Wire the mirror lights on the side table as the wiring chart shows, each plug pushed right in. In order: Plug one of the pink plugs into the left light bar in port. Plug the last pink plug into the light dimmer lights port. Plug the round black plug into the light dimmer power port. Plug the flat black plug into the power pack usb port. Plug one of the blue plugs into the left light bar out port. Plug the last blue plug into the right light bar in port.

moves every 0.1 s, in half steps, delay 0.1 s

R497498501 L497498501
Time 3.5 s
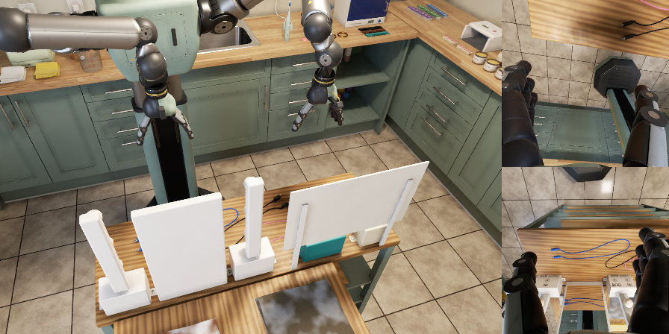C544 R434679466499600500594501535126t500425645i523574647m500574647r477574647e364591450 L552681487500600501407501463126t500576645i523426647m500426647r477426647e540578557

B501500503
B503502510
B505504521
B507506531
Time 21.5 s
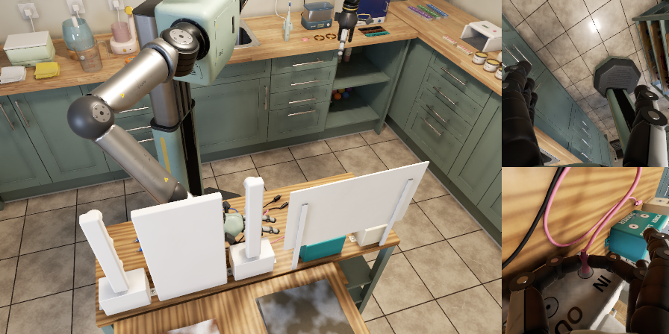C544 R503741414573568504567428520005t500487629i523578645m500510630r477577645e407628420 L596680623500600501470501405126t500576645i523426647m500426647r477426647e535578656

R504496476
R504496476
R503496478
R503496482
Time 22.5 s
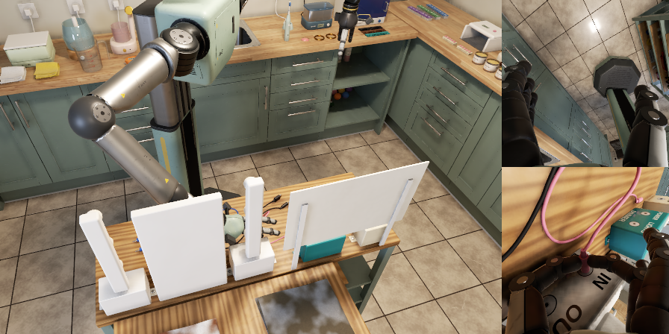C544 R503741413573568503567428519006t500487629i523578645m500510630r477577645e407628420 L597681623500600501470501405126t500576645i523426647m500426647r477426647e535578656

R489490504t500499500m500501500
R482484509500498500500t500498500m500501500
R480474521495494503500t500495500i500507497m500505500r500507497
R487466532493492509500t500492500i500514492m500509500r500514492
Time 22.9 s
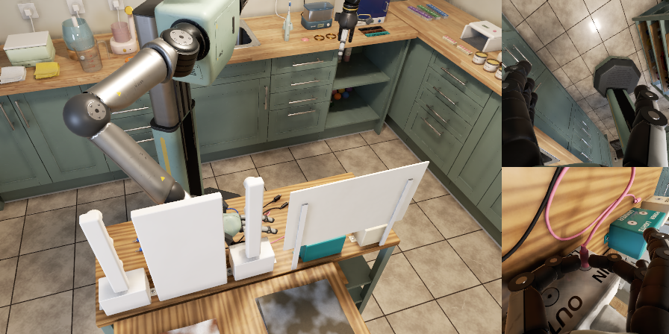C544 R500738413573569504567428521008t500485629i523578645m500511631r477578645e405627421 L596680622500600501470501405126t500576645i523426647m500426647r477426647e535578656

R493462541490488513500t500490500i500514492m500511500r500514492
R501462547486482514500t500489500i500513491m500512500r500513491
R509462548486478514500t500488500i500511492m500512500r500512491
R515464545485474516500t500487503i500509493m500512502r500510493
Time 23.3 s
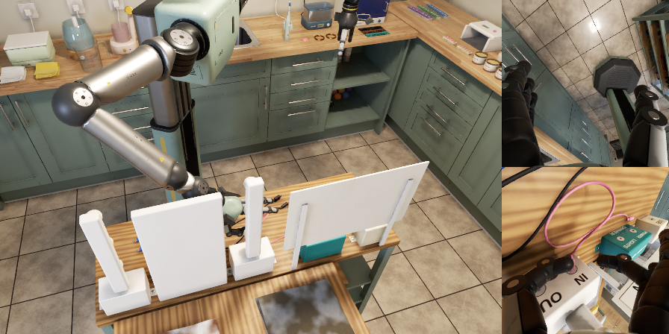C544 R500731423566575505570437534030t500475629i523593636m500523631r477593637e399623424 L596680623500600501470501405126t500576645i523426647m500426647r477426647e535578656

R524468540483472516500t500487508i500507494m500512507
R535472538484470514500t500487512i500504497m500511510r500504497
R543476535484468512500t500487514m500512514
R547480534484468512500t500487510m500512510r500501499
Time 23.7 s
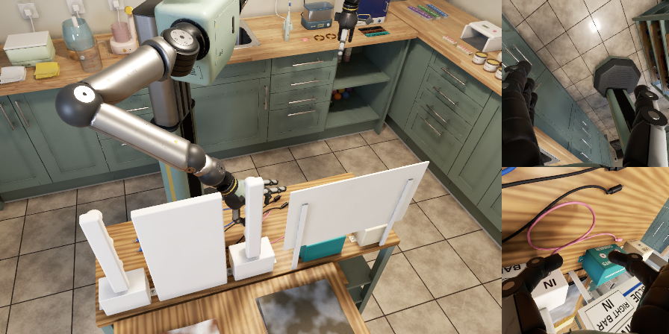C544 R506724431556583509566450556059t500461637i523601630m500537639r477602630e402622423 L596680623500600501470501405126t500576645i523426647m500426647r477426647e535578656

R552486530484468512500t500488506i500501500m500512506
R556492529484468510500t500490502m500510502r500502498
R560496528484468510500t500494500
R563500526485468508500
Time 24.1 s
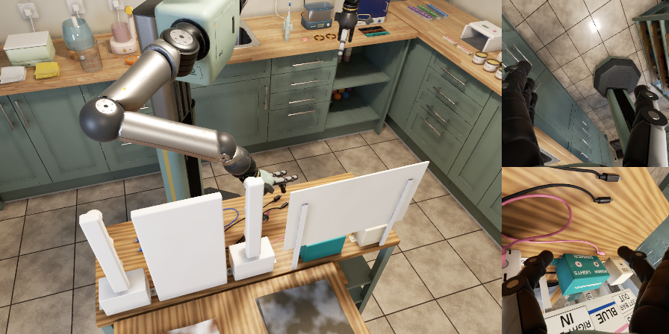C544 R518722437546588511553462576088t500446646i523602629m500551647r477601631e415627417 L596680622500600501470501405126t500576645i523426647m500426647r477426647e535578656

R565504526483466507500i500501499
R563508524483466507500
R562510520485468506500
R560514518485468506500e593518499
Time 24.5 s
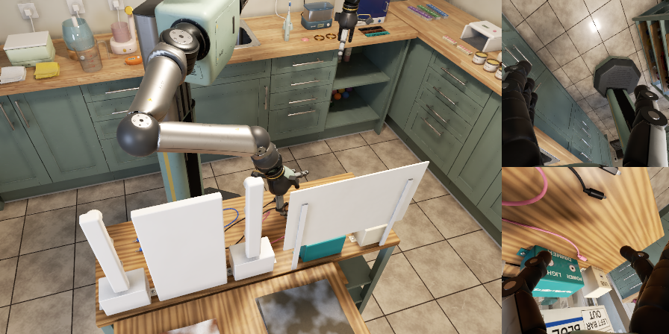C544 R532724442538592511533475591091t500445645i523601631m500553647r477601631e435634412 L597681622500600501470501405126t500576645i523426647m500426647r477426647e535578656

R556520515485466506500
R553522512483466505500
R545528509483468505500
R540530504485468504500
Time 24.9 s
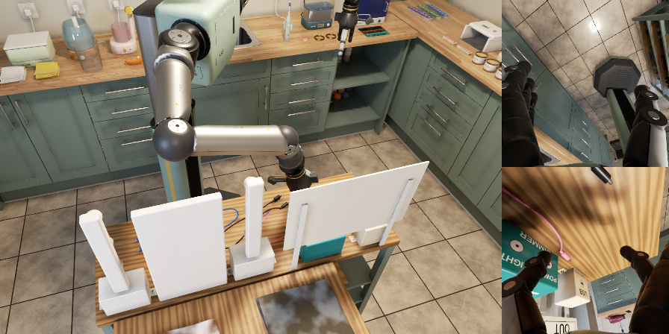C544 R545729444531595509510487599091t500445645i523601631m500553647r477601631e454638413 L597681623500600501470501405126t500576645i523426647m500426647r477426647e535578657

R532534501488470502500
R527534498488472502500
R519530497488476502500
R513524496491482503500
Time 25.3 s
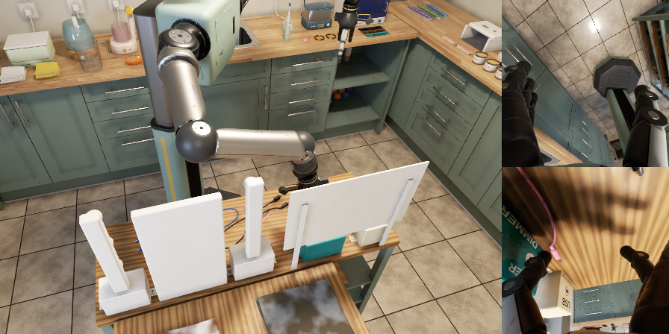C544 R552736444527596507487497599091t500445645i523601631m500553647r477601631e466641415 L596680623500600501470501405126t500576645i523426647m500426647r477426647e535578657

R506514499496490501500
hold
hold
hold
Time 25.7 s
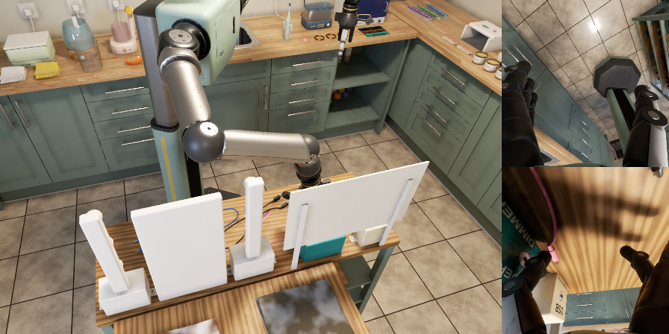C544 R553739444525597506481499598091t500445645i523601631m500553647r477601631e470643417 L597681623500600501470501405126t500576645i523426647m500426647r477426647e535578657

R493502495502498498500
R489506490504498499500
R491512493504498501500
R496518497
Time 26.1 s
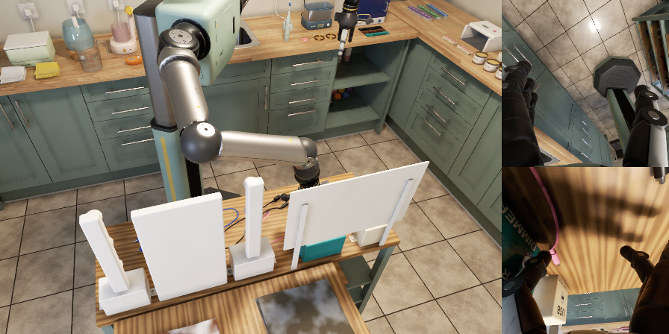C544 R552740442525596508480497598091t500445645i523601631m500553647r477601631e468643416 L596681623500600501470501405126t500576645i523426647m500426647r477426647e535578657

R498518500500500500500
R498514500
R498508502
hold
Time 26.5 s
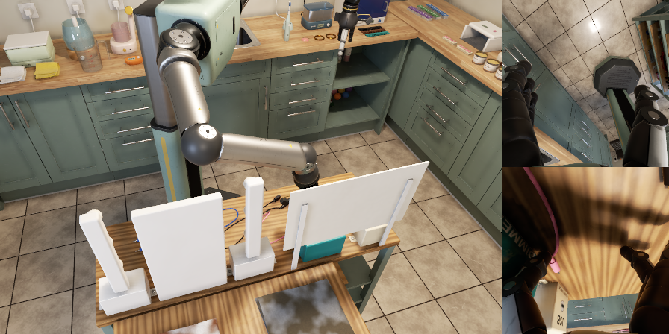C544 R552744442525596508480497598091t500445645i523601631m500553647r477601631e468644417 L597681623500600501470501405126t500576645i523426647m500426647r477426647e535578657

hold
R498498502t500502500m500499500r500502498
R497500504t500506500m500496500
R499500508t500509500m500492500
R498502510t500511496m500490497
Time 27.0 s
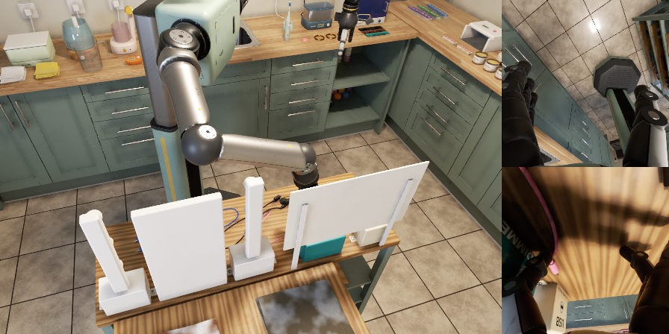C544 R552745443525596508480497598086t500448645i523601631m500552647r477600631e468645417 L596680623500600501470501405126t500576645i523426647m500426647r477426647e535578657

R498504510m500489493
R497506508t500506495m500489489
R499508508t500505494m500490487
R500512510t500507491m500490490
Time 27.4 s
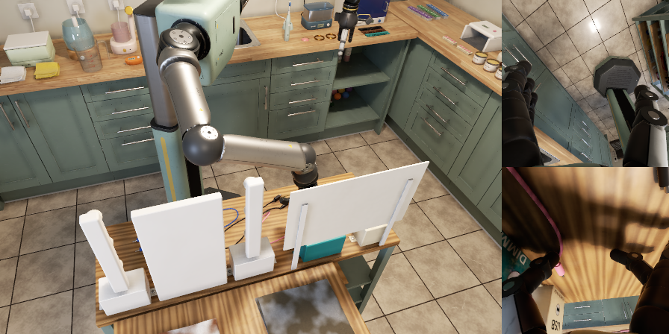C544 R552746444525596508480497598062t500457641i523601631m500537639r477600631e469645417 L596681623500600501470501405126t500576645i523426647m500426647r477426647e535578657

R500510510t500509489m500490494
R497508508t500510491m500489498
R497504508m500494499
R496500510t500505498m500495500e508494501
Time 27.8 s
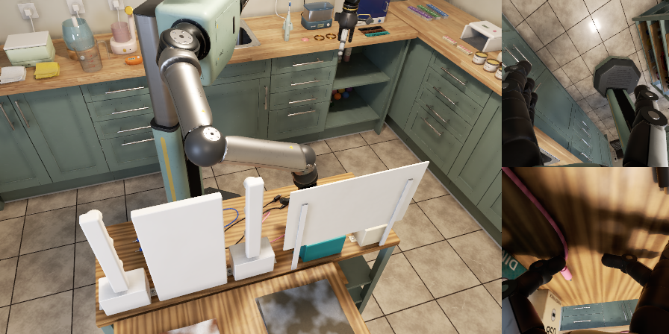C544 R552748446525596508480497598042t500467631i523601631m500527631r477600631e470647418 L597681623500600501470501405126t500576645i523426647m500426647r477426647e535578657

R496500510t500504500m500495500e508494501
R497500508498500500500t500505501e508502503
R497502508496500499500t500506501
R498502510t500502500m500499499
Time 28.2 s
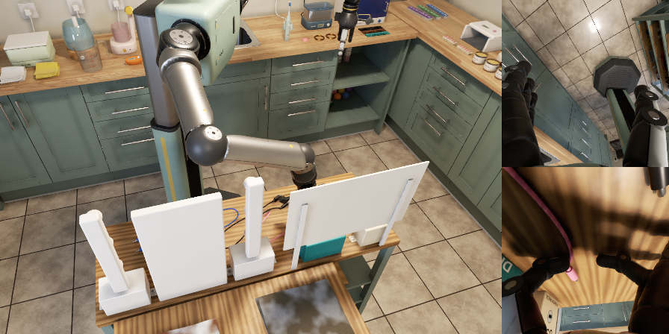C544 R552749448525597507480498598029t500473629i523601631m500520631r477600631e471646418 L596680623500600501470501405126t500576645i523426647m500426647r477426647e535578657

R499500506496500499500t500505499i500500499m500493497r500501499
R498494502t500509496i500497502m500485492r500498501
R498484500t500514493i500494505m500479488r500495504
R501476496t500512495i500493506m500485492r500494505
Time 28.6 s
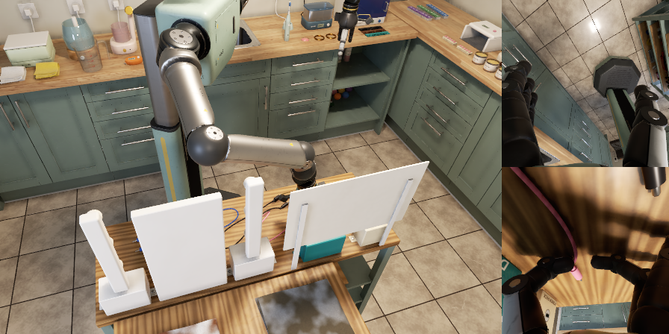C544 R552749449525597505479500598019t500478628i523600632m500514628r477599632e472646418 L596681623500600501470501405126t500576645i523426647m500426647r477426647e535578657

R507470493t500498503i500506494m500512506r500508493
R516470490i500509492r500510492
R524476488r500509493
R528482488i500504496
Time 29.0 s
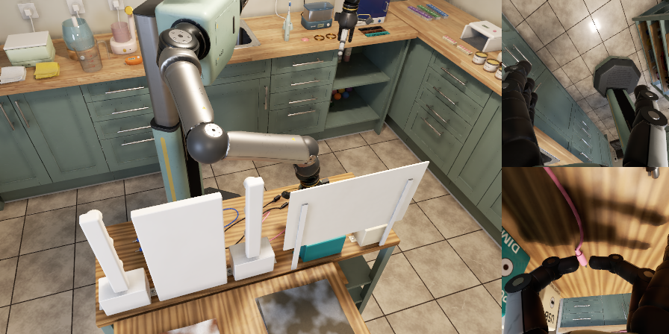C544 R554743447525597505480500598015t500482628i523600631m500515629r477601631e472644418 L596680623500600501470501405126t500576645i523426647m500426647r477426647e535578657

R519490493
hold
R498498500
hold
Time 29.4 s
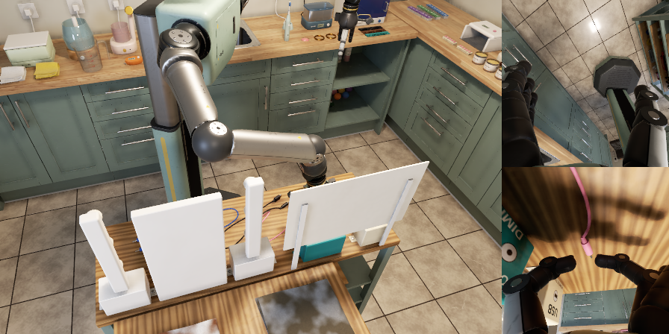C544 R558741446525597505480500598022t500480629i523602629m500519630r477601630e475644418 L597681623500600501470501405126t500576645i523426647m500426647r477426647e535578657

Ri500500501
hold
R500500502500496498500i500500501
R502500502500488498500
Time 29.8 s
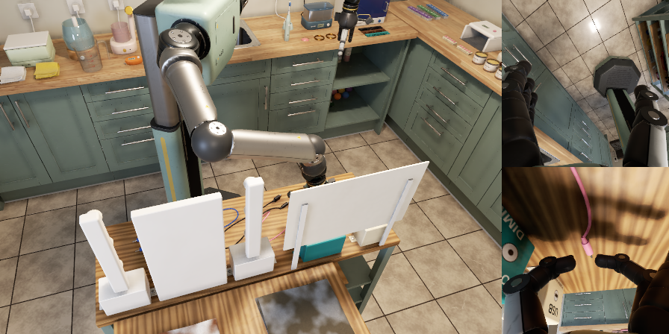C544 R558741446526597505479500598022t500479629i523603629m500519630r477601630e474644418 L596681623500600501470501405126t500576645i523426647m500426647r477426647e535578657

R501500504500482500500
R503502505500476500500i500501499
R503506505500476500500
R503508505500480500500
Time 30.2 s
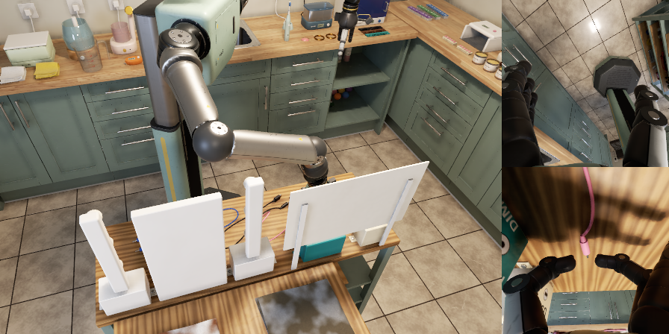C544 R559742446525596509467500594022t500479629i523601631m500519630r477601630e475644419 L596680623500600501470501405126t500576645i523426647m500426647r477426647e535578657

R504514503498484500500
R500522502
R498524502
R498522502
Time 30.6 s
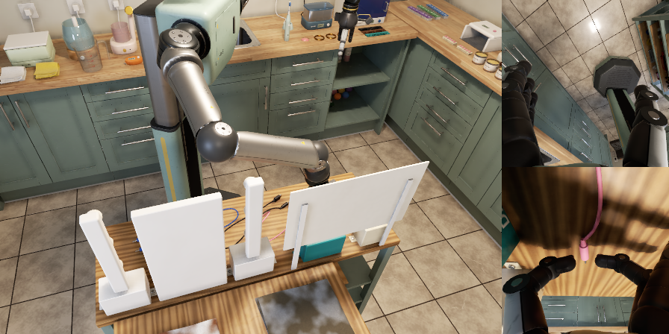C544 R560745447524597511457501590022t500479629i523601631m500519630r477601630e477645420 L597681623500600501470501405126t500576645i523426647m500426647r477426647e535578657

R498516500
R498512500
R498506500
hold
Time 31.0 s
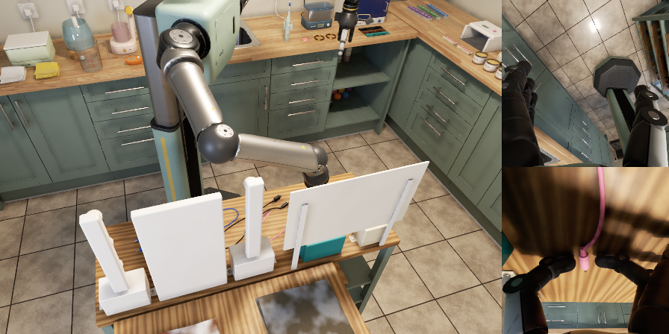C544 R560749447524597511457501590022t500479629i523602630m500519630r477601630e478647421 L596680623500600501470501405126t500576645i523426647m500426647r477426647e535578657

Ri500499501
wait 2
R496500501t500504500i500500499m500497501
R494500501t500505500m500495501
Rm500495500
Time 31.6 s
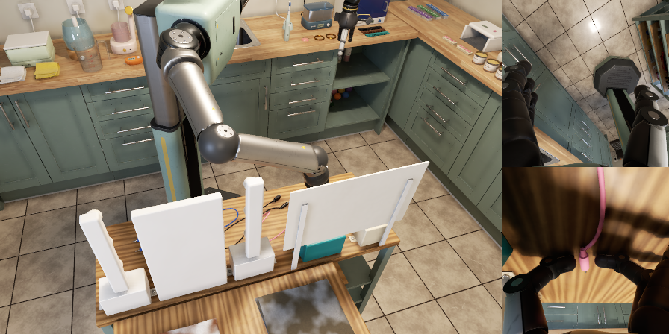C544 R560749447523597511457500590020t500481629i523602629m500518631r477601630e478647421 L596681623500600501470501405126t500576645i523426647m500426647r477426647e535578657

Rt500504500i500501499m500495500
Rt500503500m500494500
Rt500503500
Rt500504500m500495500
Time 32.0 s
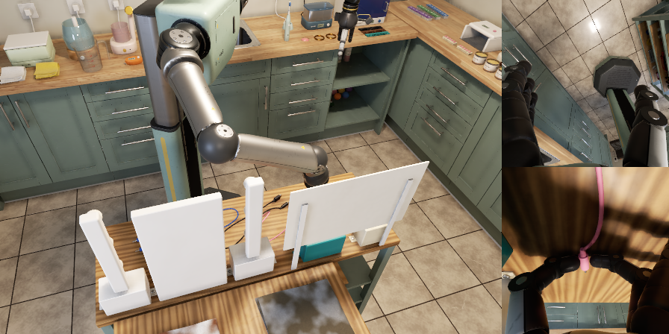C544 R560749447523597511457500590009t500485629i523602630m500512631r477601630e478647420 L596681623500600501470501405126t500576645i523426647m500426647r477426647e535578657

Rm500494499
R496500499t500502498m500494497r500501499
R496498499i500499501r500499500
R496492499t500502497i500498501m500495496r500499501
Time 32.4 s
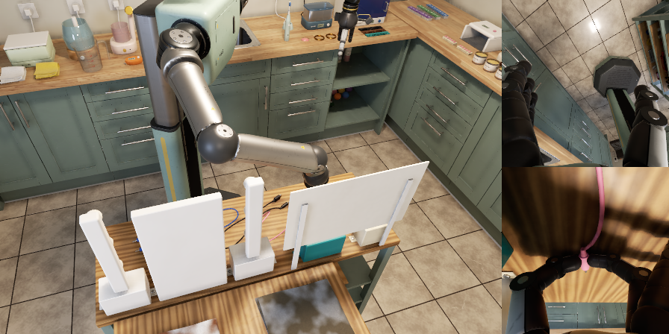C544 R559749447523597511457500590006t500486630i523602630m500510632r477601631e478647420 L596681623500600501470501405126t500576645i523426647m500426647r477426647e535578657

R496484501500502498500t500504497i500498502m500493496r500499501
R495476507504508499500t500505497i500498502
R490470513508518499500i500499501m500492496r500499501e491484493
R488468514512526500500t500506497i500498502r500497503e487488492
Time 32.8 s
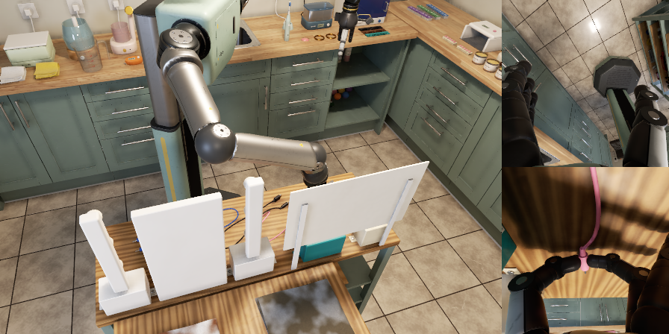C544 R559745448524596512461498592006t500486629i523598633m500509631r477599632e476646420 L597680623500600501470501405126t500576645i523426647m500426647r477426647e535578657

R484466512514530500500i500496503m500491495r500495504
R480466511516532501500t500507496i500496503m500490494r500495504
R478464509516534499500i500496503m500489493r500496503
R477468506516532499500t500508496i500495503m500488493r500496503
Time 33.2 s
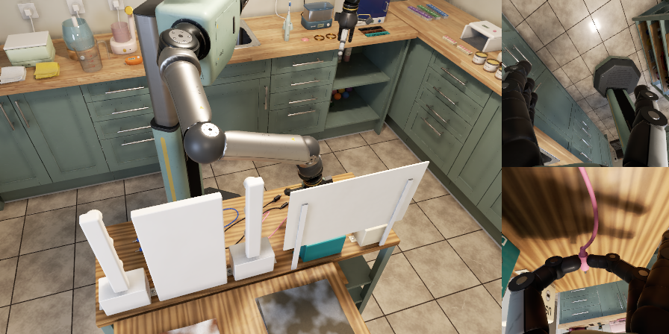C544 R555738450528595516483488598006t500486629i523594636m500509631r477595636e470644417 L596681623500600501470501405126t500576645i523426647m500426647r477426647e535578657

R477470504516534499500i500494504m500487492
R477474504516534499500t500509495i500494504r500497502
R475478502517534497500i500494504r500497502
R474484498517534497500i500495503
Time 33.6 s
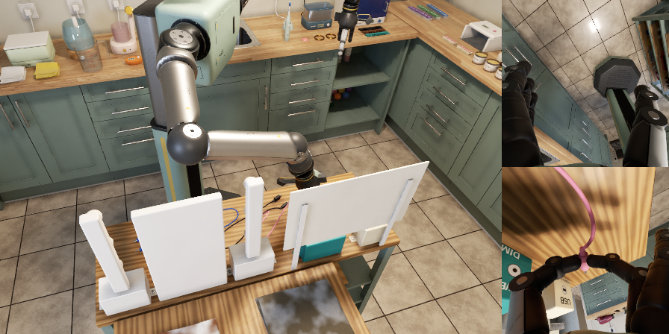C544 R551732451534592519509477597006t500486630i523588640m500509631r477591639e461642414 L596680623500600501470501405126t500576645i523426647m500426647r477426647e535578657

R474490496517532497500r500498501
R475492494517532497500r500498501
R475496492517534497500i500498501r500498501
R478498488515534496500r500496502
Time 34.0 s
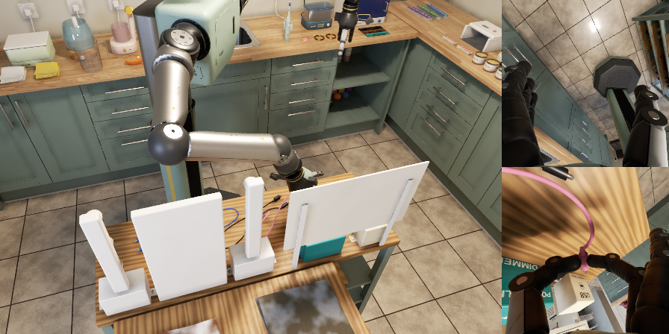C544 R546730450542589520532465588006t500486630i523584643m500509631r477588641e450641413 L596680623500600501470501405126t500576645i523426647m500426647r477426647e535578657

R478502486515534494500m500486491r500496502
R478504484517534495500i500498501m500487492r500496502
R478506482517532493500r500496502
R481508481515532492500r500496502
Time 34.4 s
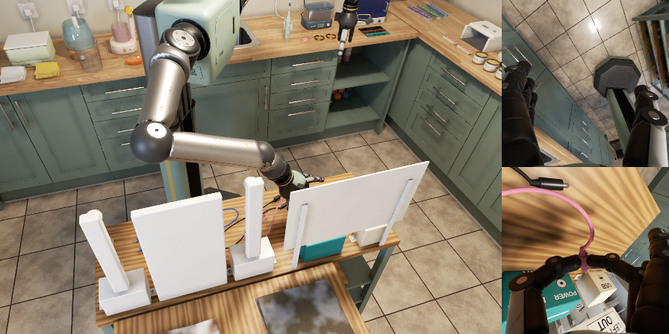C544 R542731447550584519551454572006t500486630i523582644m500509631r477584643e441640412 L596680623500600501470501405126t500576645i523426647m500426647r477426647e535578657

R483512479515532492500
R487514478516534490500
R490514476514534490500i500499500r500498501
R492516474512534488500
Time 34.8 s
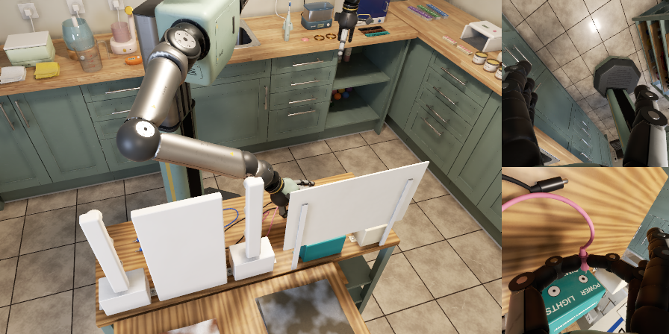C544 R539734442560579514564443552006t500486630i523581644m500509631r477581644e433638413 L596680623500600501470501405126t500576645i523426647m500426647r477426647e535578657

R492518474512534488500
R496518473510532487500t500510494i500498501m500485491r500498500
R500516474508530485500t500509494i500497501m500486491
R499516478506526487500r500499500
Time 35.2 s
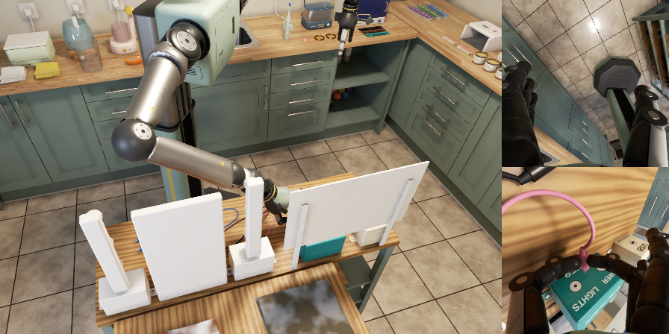C544 R538738436569572504568433530006t500486630i523580644m500509631r477578645e430639413 L596680623500600501470501405126t500576645i523426647m500426647r477426647e535578657

R499512482504520488500
R500504490501510494500t500509495m500487493
R498500498500504498500
Rm500487492
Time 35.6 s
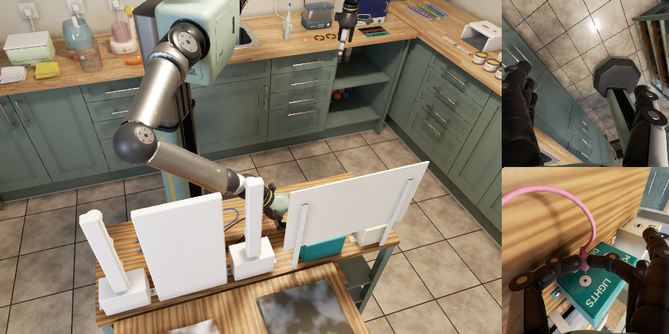C544 R539740432573568498567428520006t500486630i523577645m500509631r477578645e431641414 L596680622500600501470501405126t500576645i523426647m500426647r477426647e535578657

hold
hold
R500500490500498500500
R501502480500496500500
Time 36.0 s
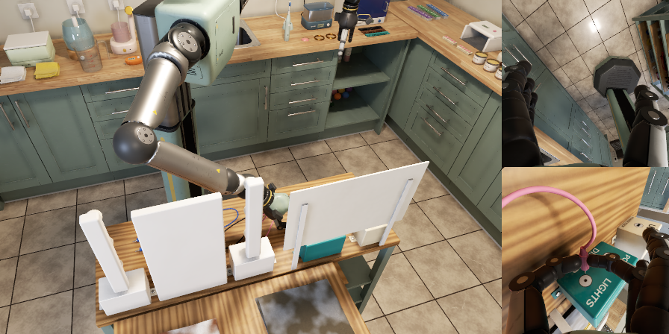C544 R538740432573568497567428520005t500486630i523577645m500509632r477578645e431641414 L596680623500600501470501405126t500576645i523426647m500426647r477426647e535578657

R503500478
R505500483
R506500487
R506502489
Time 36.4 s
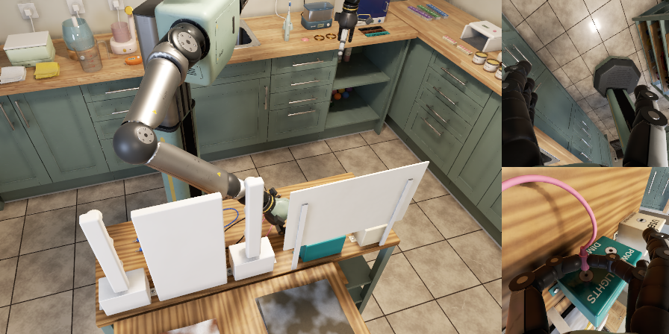C544 R539741428573568499567428521005t500486630i523577645m500509632r477578645e431641414 L596680622500600501470501405126t500576645i523426647m500426647r477426647e535578657

R506500487t500509494m500486490
R504498485t500511493m500483488
R502496484t500512492m500481486
R503496482t500514491m500479485
